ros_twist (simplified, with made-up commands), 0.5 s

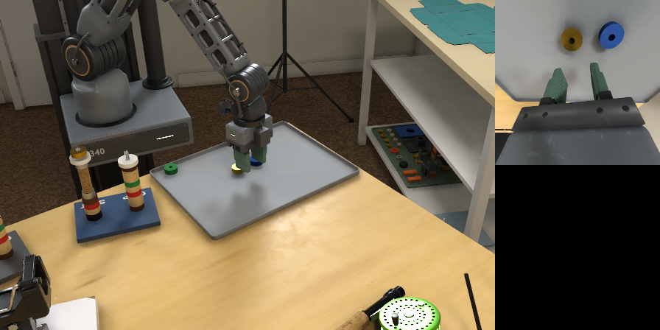R 407 269 54, 0 0 -100, -42 91 0, 41. Base. Camera 1396 -92 729, -79 28 -55, 36 93 -4

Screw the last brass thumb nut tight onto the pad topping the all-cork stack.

twist: {linear: {x: -0.073, y: -0.030, z: -0.067}, angular: {x: 0.00, y: 0.00, z: 0.00}}
gripper: {position: 0.041}
cmd_vel: {linear: {x: 0.000, y: 0.000}, angular: {z: 0.000}}
